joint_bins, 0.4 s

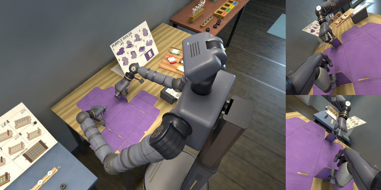R joints 26 13 -15 79 58 -77 -61, 554 -100 71, 5 15 -99, 30 94 16, 13, tips 18 29 103, 17 69 108, 6 43 75, -10 40 66, -21 39 59. L joints 34 22 -34 73 74 -69 -61, 562 99 69, 3 -15 -99, -21 97 -15, 12, tips 18 -29 102, 17 -70 108, 6 -43 74, -10 -40 66, -22 -39 60. Torso joints 787. Base. Camera -32 545 1161, 34 -53 -78, -85 -53 0

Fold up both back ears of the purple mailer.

132 127 100 108 135 159 127 43 128 126 129 128 128 128 128 128 128 128 128 128 128 128 128 125 112 121 110 120 144 120 43 128 130 131 128 128 128 128 128 128 128 128 128 128 128 128 128 128 128 128
